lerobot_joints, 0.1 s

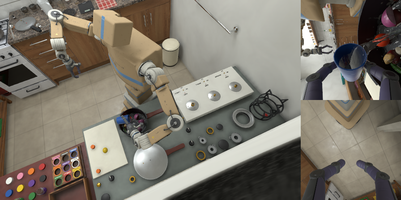R joints 128 46 -121 122 -74 19 123, 338 -312 1015, 0 0 -100, 78 62 0, 25, tips 0 -21 146, 0 20 147. L joints 38 67 -53 94 -57 50 18, 308 236 956, -8 -95 -32, 8 31 -95, 49, tips 0 33 146, 0 -33 146. Torso joints 527. Base. Camera 369 702 1970, -26 -39 -88, -73 68 -8
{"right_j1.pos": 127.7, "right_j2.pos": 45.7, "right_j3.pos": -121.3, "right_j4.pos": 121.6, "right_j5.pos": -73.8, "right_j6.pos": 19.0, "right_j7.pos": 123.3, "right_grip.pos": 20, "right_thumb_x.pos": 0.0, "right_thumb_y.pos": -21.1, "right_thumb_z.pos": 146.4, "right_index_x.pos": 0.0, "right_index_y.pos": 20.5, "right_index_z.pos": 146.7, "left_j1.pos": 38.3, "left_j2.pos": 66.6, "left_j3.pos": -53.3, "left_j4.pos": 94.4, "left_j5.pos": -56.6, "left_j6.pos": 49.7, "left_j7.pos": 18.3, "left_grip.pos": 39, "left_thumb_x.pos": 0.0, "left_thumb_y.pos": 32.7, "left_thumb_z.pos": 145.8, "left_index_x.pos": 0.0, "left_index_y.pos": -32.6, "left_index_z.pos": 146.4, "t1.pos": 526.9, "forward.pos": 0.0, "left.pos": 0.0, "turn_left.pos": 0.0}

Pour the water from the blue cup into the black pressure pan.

{"right_j1.pos": 127.7, "right_j2.pos": 45.7, "right_j3.pos": -121.3, "right_j4.pos": 121.6, "right_j5.pos": -73.8, "right_j6.pos": 19.0, "right_j7.pos": 123.3, "right_grip.pos": 19, "right_thumb_x.pos": 0.0, "right_thumb_y.pos": -21.1, "right_thumb_z.pos": 146.5, "right_index_x.pos": 0.0, "right_index_y.pos": 19.6, "right_index_z.pos": 146.1, "left_j1.pos": 38.4, "left_j2.pos": 66.7, "left_j3.pos": -54.4, "left_j4.pos": 94.0, "left_j5.pos": -55.8, "left_j6.pos": 51.1, "left_j7.pos": 12.1, "left_grip.pos": 27, "left_thumb_x.pos": 0.0, "left_thumb_y.pos": 20.9, "left_thumb_z.pos": 143.0, "left_index_x.pos": 0.0, "left_index_y.pos": -14.9, "left_index_z.pos": 142.5, "t1.pos": 526.9, "forward.pos": 0.0, "left.pos": 0.0, "turn_left.pos": 0.0}
